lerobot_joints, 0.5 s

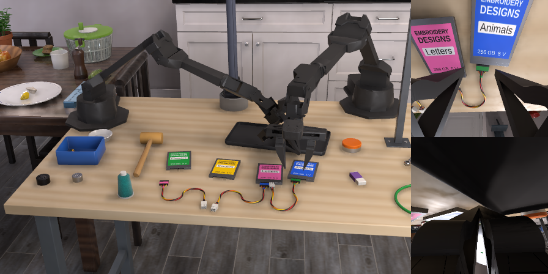R joints 66 55 55 -33 27 46, 391 157 818, 51 55 -66, -70 71 5, 0. L joints 38 44 58 -4 69 22, 522 124 844, 17 -5 -98, 29 96 0, 46. Camera 1751 -107 1534, -90 0 -44, 2 100 -4
{"right_j1.pos": 66.2, "right_j2.pos": 54.8, "right_j3.pos": 54.7, "right_j4.pos": -32.6, "right_j5.pos": 26.9, "right_j6.pos": 46.2, "right_grip.pos": 0, "left_j1.pos": 38.1, "left_j2.pos": 43.6, "left_j3.pos": 57.9, "left_j4.pos": -3.9, "left_j5.pos": 69.0, "left_j6.pos": 22.2, "left_grip.pos": 69}

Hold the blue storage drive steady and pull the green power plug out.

{"right_j1.pos": 65.9, "right_j2.pos": 54.5, "right_j3.pos": 52.9, "right_j4.pos": -30.2, "right_j5.pos": 29.2, "right_j6.pos": 42.9, "right_grip.pos": 0, "left_j1.pos": 37.1, "left_j2.pos": 45.4, "left_j3.pos": 55.8, "left_j4.pos": -3.5, "left_j5.pos": 69.6, "left_j6.pos": 19.9, "left_grip.pos": 69}
